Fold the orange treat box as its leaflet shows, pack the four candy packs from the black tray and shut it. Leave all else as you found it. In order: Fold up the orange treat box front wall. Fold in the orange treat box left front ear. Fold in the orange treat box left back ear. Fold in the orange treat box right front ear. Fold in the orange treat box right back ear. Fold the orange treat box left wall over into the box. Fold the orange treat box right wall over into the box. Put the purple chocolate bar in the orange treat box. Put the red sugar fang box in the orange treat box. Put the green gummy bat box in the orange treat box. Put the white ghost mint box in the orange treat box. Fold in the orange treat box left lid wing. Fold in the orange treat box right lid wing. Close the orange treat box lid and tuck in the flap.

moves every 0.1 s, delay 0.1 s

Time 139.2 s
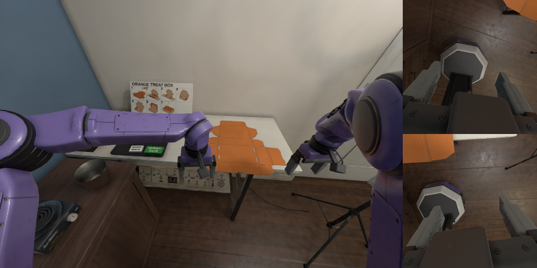C540 R596613329500600500600500504094e550515274 L496610324500600500600500505094e421539292

hold
R500497500 L500497500
R500490500e500491500 L500490500e500491500
R500480500e500482499 L500481500e500482500
R500471500e500473499 L500471500e500473499
R500466499e500469498 L500466499e500469499
R500466499e500469498 L500466499e500468499
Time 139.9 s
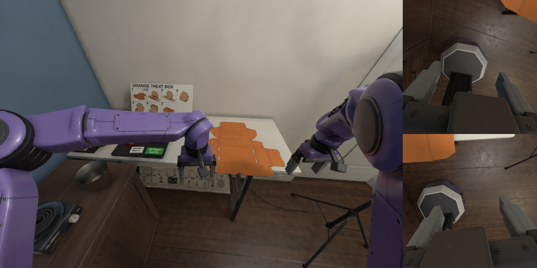C540 R596612329500600500600500505094e549514274 L496610324500600500600500505094e420538291

R500470500e500470500 L500469500e500470500
R500477500e501473503 L500477500e500473502
hold
hold
hold
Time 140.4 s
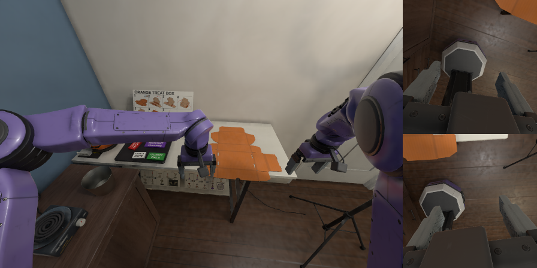C539 R596613330500600500600500504094e550515274 L496610324500600500600500505094e421539292

hold
hold
B502500499
B511500496
B525500491
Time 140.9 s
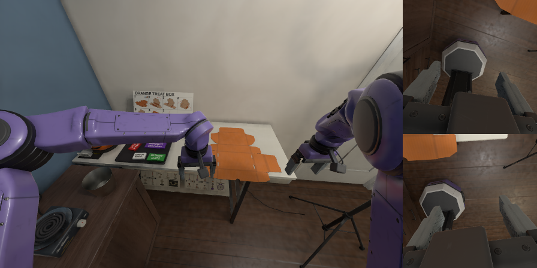C539 R596613330500600500600500504094e550515274 L496610324500600500600500505094e421539292

B540499485
B552499480
B561499478
B565499478
B564499476
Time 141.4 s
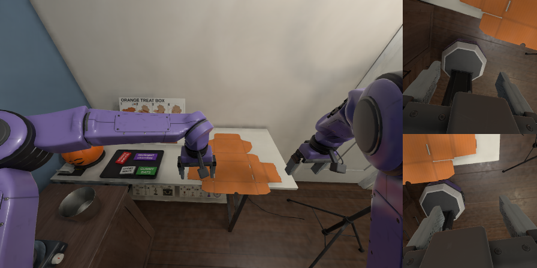C540 R596613329500600500600500504094e550515274 L496610324500600500600500505094e421539292

B559499477
B551499481
B538499486
B523500492
hold
